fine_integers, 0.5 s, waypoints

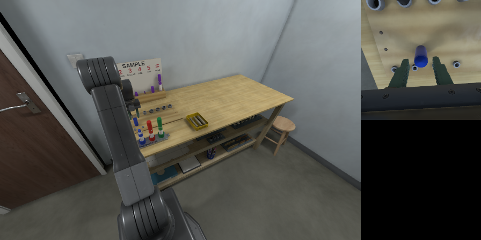R 669 -77 906, 0 0 -100, -2 -100 0, 41. Base. Camera -92 -39 1471, 68 -35 -65, -46 -89 0
66913,-7656,90581,31401,-295,-17,4098,0,0,0

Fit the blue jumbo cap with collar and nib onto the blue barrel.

66876,-7683,87003,31402,-295,37,4098,7,40,8
